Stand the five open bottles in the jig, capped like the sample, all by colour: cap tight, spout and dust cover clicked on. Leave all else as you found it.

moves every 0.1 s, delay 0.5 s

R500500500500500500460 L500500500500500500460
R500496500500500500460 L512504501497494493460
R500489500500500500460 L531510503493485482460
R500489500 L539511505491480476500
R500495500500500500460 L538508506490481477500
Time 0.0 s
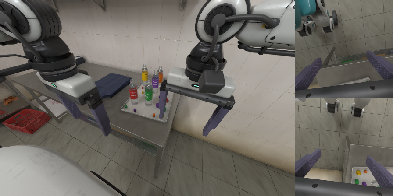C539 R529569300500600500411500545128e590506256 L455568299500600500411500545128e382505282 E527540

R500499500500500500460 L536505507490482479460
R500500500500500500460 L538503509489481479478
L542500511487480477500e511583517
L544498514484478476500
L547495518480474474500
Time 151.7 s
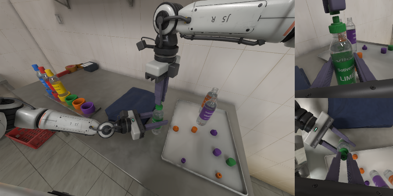C540 R514571327500600500564500577016e571503278 L522600330592517536537500407050e393556297 E514540

R500504500
R500508500
R500511500
R500515500
R501516500
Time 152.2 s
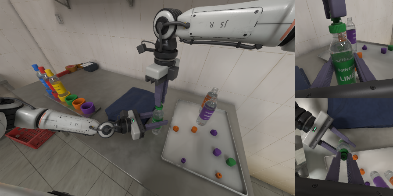C540 R514573327500600500564500577016e571504278 L522600330592517536537500407050e393556297 E514540

R501513501
R501506501
R501500501e497497499
R501497500
R500494500500500500490
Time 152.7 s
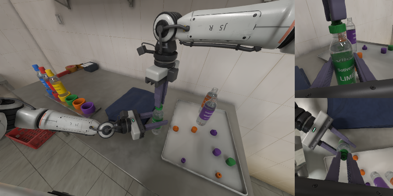C540 R513574327500600501565500576017e572504279 L522600330592517536537500407050e393556297 E514540

R500494500
hold
hold
hold
hold
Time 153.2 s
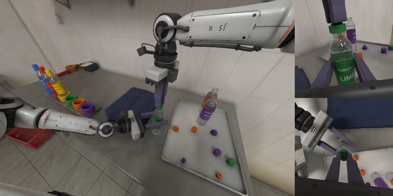C540 R514575327500600500564500576016e571504278 L522599330592517536537500407050e393555297 E514540

R500500500
hold
hold
hold
R500500500
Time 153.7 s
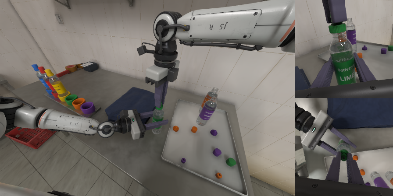C540 R514574327500600500565500576016e571503278 L522599330592517536537500407050e393555297 E514540

hold
hold
hold
hold
R500500500
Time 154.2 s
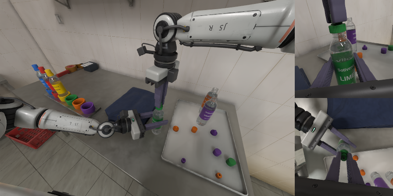C540 R514574327499600500565500576016e571504278 L522599330592517536537500407050e393555297 E514540

hold
hold
hold
R500500500500500500523
hold
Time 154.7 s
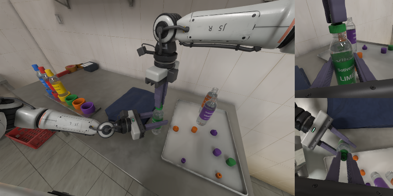C540 R513575327500600500565500576016e571504278 L522600330592517536537500407050e393555297 E514540

hold
hold
hold
hold
R501494500
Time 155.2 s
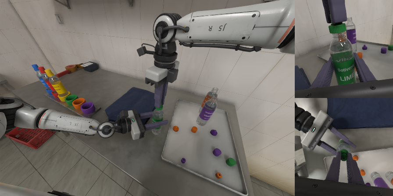C540 R513575327500600500565500576016e571504278 L522600330592517536537500407050e393555297 E514540

R504480498
R513474493
R531486484
R545504477
R550520475
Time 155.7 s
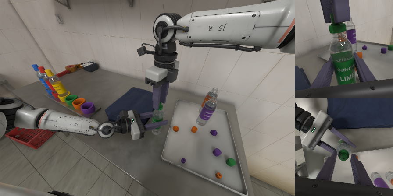C540 R514574327500600500565500576039e571504278 L522600330592517536537500407050e393556297 E514540

R549529475
R548533475e545510477
R548533475e541511475
R548532475499500499500
R548533475
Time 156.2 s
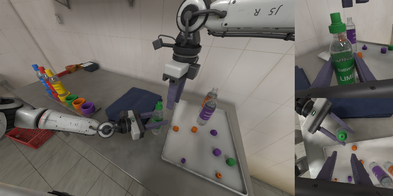C540 R528569319499600501565500576039e584500272 L522600330592517536537500407050e392555297 E514540

R548533476
R548532476
R548532476e530520463
R547533476e526521462
R545534477e522524463
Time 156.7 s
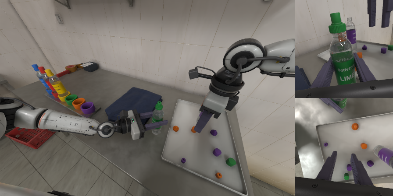C540 R555587306500600501564500576039e609506259 L522600330592517536537500407050e392555297 E514540

R540534479
R528530486e512524477
R515523492
R506511497
hold
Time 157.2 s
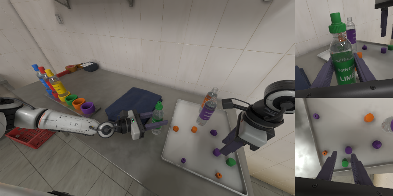C540 R581605293499600500565500576039e627518239 L522600330592517536537500407050e392555297 E514540

R500500501
hold
R500503500
R500509501
R500514501
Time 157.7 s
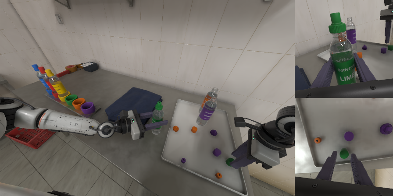C540 R591617287500600500564500576039e633528228 L522600330592517536537500407050e392556297 E514540

R500516501
R500514500
R500508500
hold
hold
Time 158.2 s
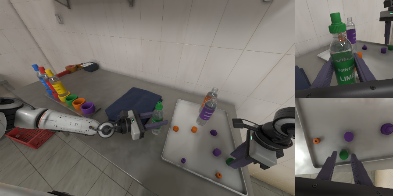C540 R591620288500600500564500576039e633529229 L522600330592517536537500407050e393556297 E514540

R500499500500500500478
hold
R500500500
hold
hold
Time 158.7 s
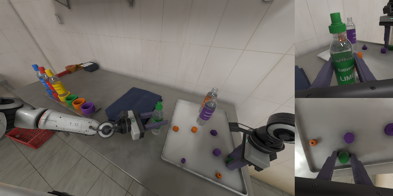C540 R591624288500600500565500576039e633531231 L522600330592517536537500407050e393556297 E514540

hold
hold
hold
R499488500500500500492
R498474501500499500500
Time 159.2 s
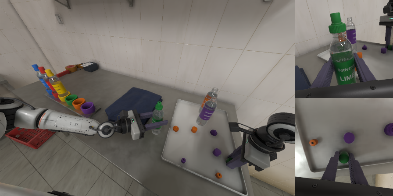C540 R591624288500600500565500576025e633531231 L522600330592517536537500407050e393556297 E514540

R492460505500495500500
R484453509500490500500e495480507
R473453514500486500500e489475520
R465458518499484500500
R459464521499485500500
R455469523500486500500
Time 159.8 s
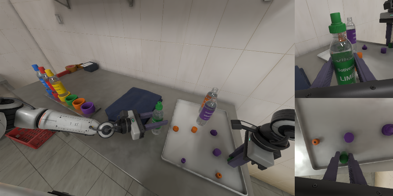C540 R591619288500600500564500577023e633529229 L522600330592517536537500407050e392556297 E514540

R453472524500490501500
R452473524500495501500e467479536
R453473524e464479533
R453473525e462482531
R453474525
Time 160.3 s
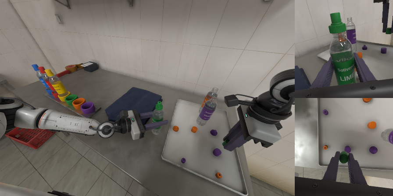C540 R575595296500600500544500590023e626517241 L522600330592517536537500407050e393556297 E514540

R453473525
R453473524
R453474524
R453478525
R454484524
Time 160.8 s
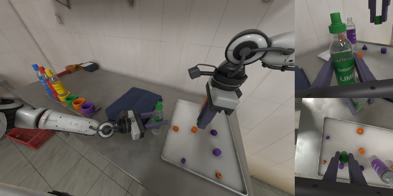C540 R550580309500600499535501594023e607506261 L522600330592517536537500407050e393556297 E514540

R466499517
R481511510e481504506
R493511505
R499504502
hold
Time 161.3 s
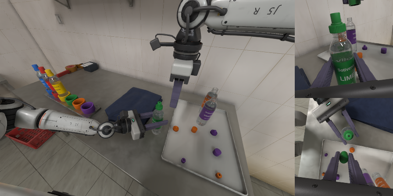C540 R524566322500600499535501594023e581502274 L522600330592517536537500407050e393556297 E514540

hold
R500505500
R500511500
R501514500
R501512500
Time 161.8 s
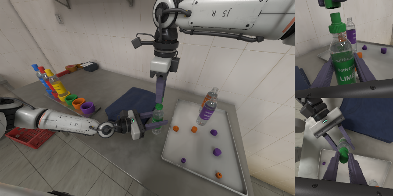C540 R513567327500600500535500594023e570503278 L522599330592517536537500407050e392556297 E514540

R500507500
hold
hold
hold
R500504500
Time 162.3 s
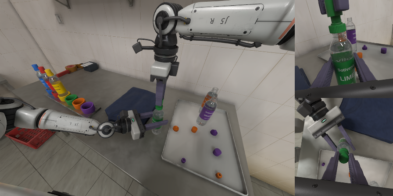C540 R514571327500600500535500594026e571504279 L522599330592517536537500407050e393555297 E514540

R500508500
R500509500
R500511500
R501514501
R501516501
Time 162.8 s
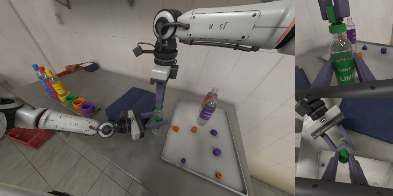C540 R514573327500600500535500594026e571505279 L522599330592517536537500407050e392556297 E514540

hold
R501515501
R501510501
R501504501
R501500501
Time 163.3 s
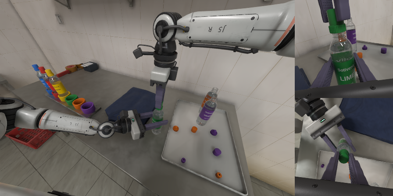C540 R513574327500600500535500594026e572506280 L522600330592517536537500407050e393556297 E514540

R501498501
R501497500
hold
hold
R500500500500500500500
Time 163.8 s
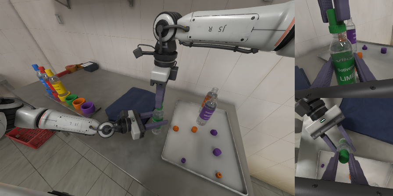C540 R513574327500600500535500594026e572506279 L522599330592517536537500407050e393555297 E514540

hold
hold
hold
R500500500500500500518
hold
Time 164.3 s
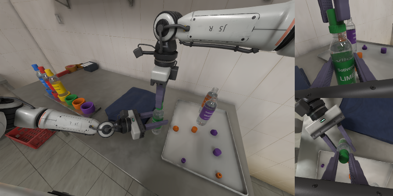C540 R514574327499600500535500594026e572506279 L522599330592517536537500407050e393555297 E514540

hold
hold
hold
hold
R501495500
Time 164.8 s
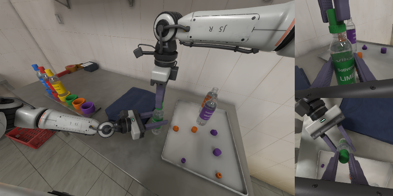C540 R513574327499600500535500594026e572506279 L522599330592517536537500407050e393555297 E514540

R503481501500501499500
R511471505500504500500
R528471512501510501500
R545478519501516502500 L500496500
R554490523501520502500 L499484501
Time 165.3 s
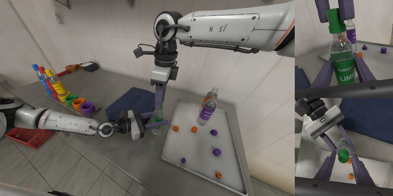C540 R514574327499600500535500594044e572506279 L522599330592517536537500407050e392555297 E514540

R556500524502522502500 L496468504
R557504524502524502500 L488455510501499500500
R558506524502525502500 L478453518501496500500
R557506525503525502500 L466463529500492500500
R557506525503525501500 L458476536500487499500
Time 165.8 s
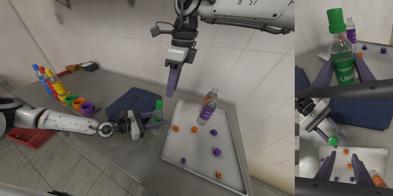C540 R528561333498600501551500586044e577502276 L521599330592518536537499407050e392555297 E514540

R557506525503525501500 L453487540501484499500
R557507525503523501500 L451494541501483500500
R558509524503520500500 L450497542500482500500
R551512521503516500500 L449498542500481500500
R536516516502510500500 L448498542500480500500
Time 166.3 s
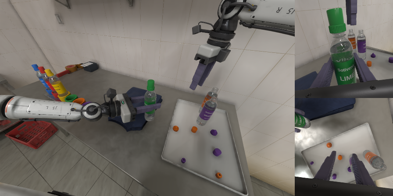C540 R559563346495600507584501554044e590506273 L509578340588518544545500411050e383542291 E514540

R521515510501505499500e495509505 L448497541500479500500e496494493
R508508505e497502501 L448497540500478500500e498493497
Re500500499 L446496537501478500500e498496497
L442497531500478500500e498499494
L440497526500478500500e497500494
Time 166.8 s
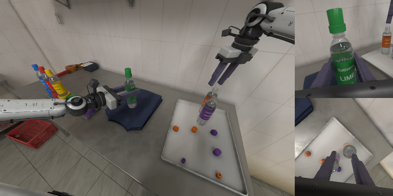C540 R588569358496599513598501520044e592513275 L482576362569517571572500430050e375539279 E514540

L438497521500477500500e497501494
L437497516500477500500e497500493
L436497510500478500500
L435496506500479500500
L434497503500479500500
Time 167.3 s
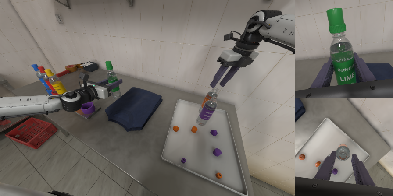C540 R592572360498599513598500517044e591516277 L452574382535517592594500465050e373537276 E514540

L435497502501479500500
L435497502501480500500
L436497502500482500500
L435498502500483500500
L437500502500483500500
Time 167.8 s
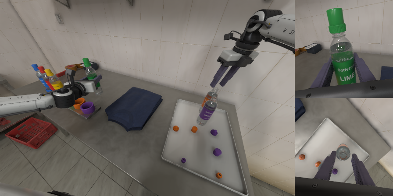C540 R592572360498599513598500517044e590516277 L413573388491517598600500509050e370538270 E514540

L440507501500485500500
L449514501500488500500
L466520500500493500500
L484520500
L495512500
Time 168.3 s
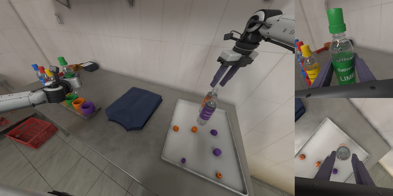C540 R592572360498599513598500517044e590516277 L381572389461517591592500540050e369539267 E514540

hold
hold
hold
hold
R500507499 L501506500
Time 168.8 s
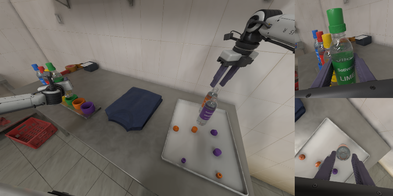C540 R592572360498599513598500517044e590516277 L361581390448517584585500553050e370540269 E514540

R500514499 L501513500
R501517500 L500517500
R500515500 L501517500
R500509499 L500517499
R500503499 L501517499
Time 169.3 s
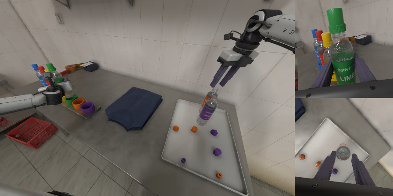C540 R592572360498599513598500517044e590516277 L361581390448517584585500553050e370540269 E514540

L500513500
L500509500
hold
hold
L500502499
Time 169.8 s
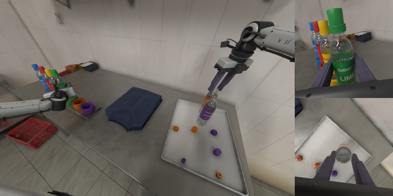C540 R592579360498599513598500517044e594518276 L362591390448517584585500552050e371542273 E514540

R500500500501500500478
hold
hold
hold
hold
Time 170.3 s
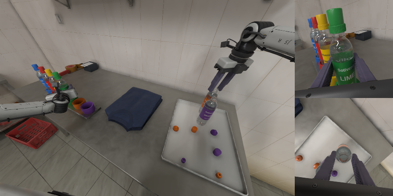C540 R592579360498599513598500517044e594518276 L361594390448517584585500553050e372542275 E514540

hold
R500500500500500500495
hold
hold
L500500500
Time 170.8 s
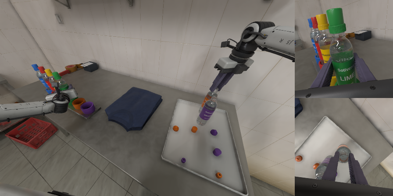C540 R592579360498599514598500517026e595518276 L361594390448517584585500552050e372542275 E514540

hold
hold
hold
hold
hold
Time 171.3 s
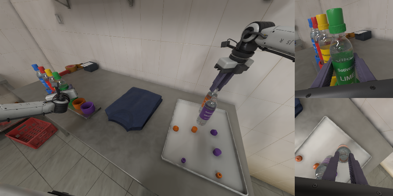C540 R592579360498599514598500517026e595518276 L361594390448517584585500552050e372542275 E514540

hold
hold
L500500500500500500514
hold
hold
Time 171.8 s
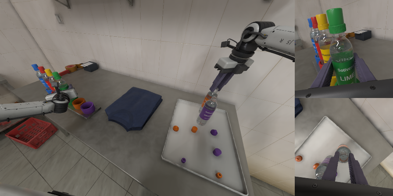C540 R592579360498599514598500517026e595518276 L361594390448517584585500553050e372542274 E514540

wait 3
R500497500 L502500497
R499486500 L508501487
R493474501 L515500476
R476470501500497500500 L521494464502499501500
R460475501500493500500 L527487460503501502500
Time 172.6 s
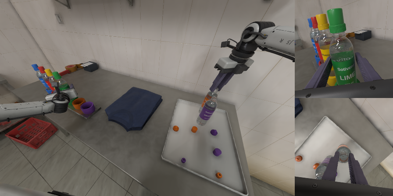C540 R592579360498599514598500517026e595518276 L361594390448517584585500553064e372542275 E514540

R450486499500489500500 L537482466506508503500
R447495495500485500500 L546482473508515504506
R446498490500482500500 L553490476509521504500
R447499484500480500500 L558498476509525503500
R450499479500478501500 L560503474508528502500
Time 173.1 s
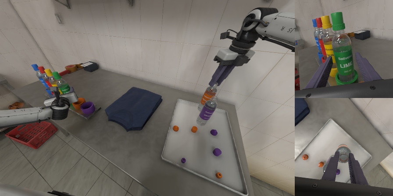C540 R585569360497599514598500521026e590515277 L369592378448515584585500553064e370542269 E514540

R452498474500478501500 L561504473507531501500
R454499470500478501500 L561506473504532500500
R455499468500477500500e501491495 L561507472502533500500
R458499466499477500500e499492496 L560507471501534500500
R459499465499477500500e497494498 L559508469500535501500
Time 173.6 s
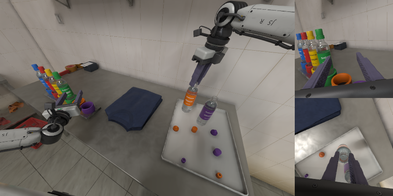C540 R556567355494599512586499550026e586511277 L396587363479500598598500521070e366542258 E514540

R459499464499478500500 L558509468499535501500
R459498464500479500500 L558509467499535501500
R458499464500481500500 L557509466499534501500
R457500465499483501500 L556509465499533501500
R457503467499486501500 L556510465498532503500
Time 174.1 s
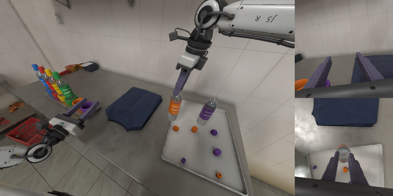C540 R532567338489599509558499582026e587506275 L428589348537494593593500463070e364540250 E514540

R460509471500490500500 L555510465498531505500
R472521480500495500500 L555509465497529508500
R485529490e492507506 L555509467497527509500
R496525497 L556508472498523510500e517506538
R499514500 L555507478499518509500
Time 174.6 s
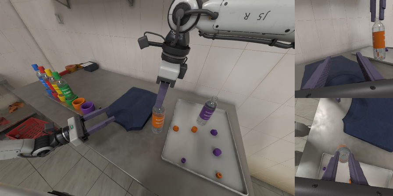C540 R509568319487599504525500597026e582504275 L459594330584496553553500415070e365542256 E514540

R500505500 L548504488500510507500
L540502496500503505500e520501530
L532500499e517502523
L525500500e514502518
L513501500e508503509
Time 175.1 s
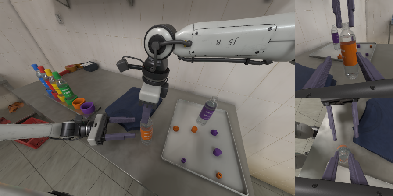C540 R499579312486599503518500598026e576506278 L490598313599511507507500400070e371546272 E514540

L504500500
hold
hold
hold
hold
